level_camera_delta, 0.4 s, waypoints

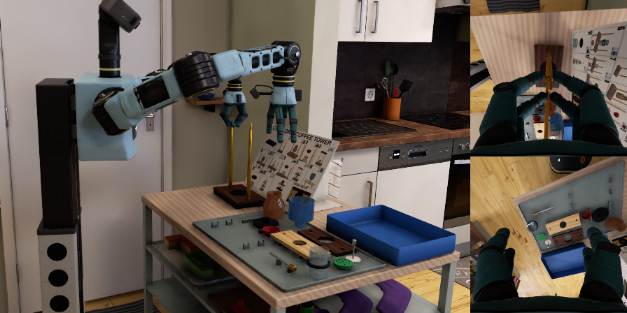R 135 295 1528, 0 100 0, -17 0 98, 112, tips 19 -66 131, 19 66 131, -19 66 131, -19 -66 131. L 4 390 2203, 0 100 0, 89 0 45, 14, tips 18 15 131, 19 -16 130, -19 -10 128, -19 9 128. Base. Camera 1509, 1 23 97, 100 -3 0

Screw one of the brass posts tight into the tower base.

R501500500500500500500 L512500517500374499503t500502500i500499501m500493502r500507502 B500500500
